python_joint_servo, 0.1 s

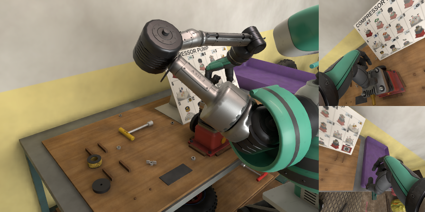R joints 127 90 -75 122 90 -95 37, 416 -343 284, 0 1 -100, 100 -9 0, 12, tips 17 28 107, 18 66 108, 6 43 74, -10 41 66, -21 38 59. L joints 145 40 -100 133 91 -95 109, 394 98 211, 3 1 -100, -93 -37 -3, 12, tips 17 -28 106, 17 -66 108, 6 -43 74, -10 -40 66, -21 -39 59. Torso joints 198. Base. Camera -297 638 578, 81 -37 -46, -41 -91 1
right.servo_j([2.210, 1.567, -1.301, 2.137, 1.578, -1.655, 0.649])
right.gripper.move(0.012)
right.move_thumb(0.017, 0.028, 0.107)
right.move_index(0.018, 0.066, 0.108)
right.move_middle(0.006, 0.043, 0.074)
right.move_ring(-0.010, 0.041, 0.066)
right.move_little(-0.021, 0.038, 0.059)
left.servo_j([2.531, 0.701, -1.753, 2.314, 1.589, -1.666, 1.897])
left.gripper.move(0.012)
left.move_thumb(0.017, -0.028, 0.106)
left.move_index(0.017, -0.066, 0.108)
left.move_middle(0.006, -0.043, 0.074)
left.move_ring(-0.010, -0.040, 0.066)
left.move_little(-0.021, -0.039, 0.059)
torso.move(0.198)
base.move(0.000, 0.000, 0.000)

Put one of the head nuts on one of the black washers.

right.servo_j([2.210, 1.566, -1.301, 2.137, 1.578, -1.655, 0.651])
right.move_ring(-0.010, 0.041, 0.065)
right.move_little(-0.021, 0.039, 0.059)
left.servo_j([2.515, 0.758, -1.777, 2.300, 1.542, -1.650, 1.823])
left.gripper.move(0.011)
left.move_thumb(0.017, -0.029, 0.106)
left.move_middle(0.006, -0.044, 0.074)
